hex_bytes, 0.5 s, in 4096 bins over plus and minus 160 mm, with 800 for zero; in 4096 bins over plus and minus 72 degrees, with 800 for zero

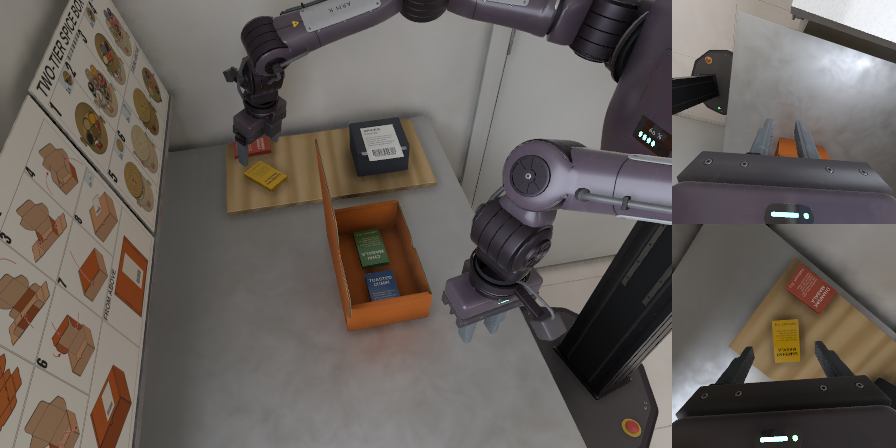R -204 684 828, -20 97 16, 61 0 79, 87. L 169 621 339, 0 100 0, -94 0 -34, 30. Base. Camera 1653, -4 75 66, 100 5 0

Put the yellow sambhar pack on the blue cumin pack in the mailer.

72583CAEF7F97FB80E350800800800800800800B98800800800
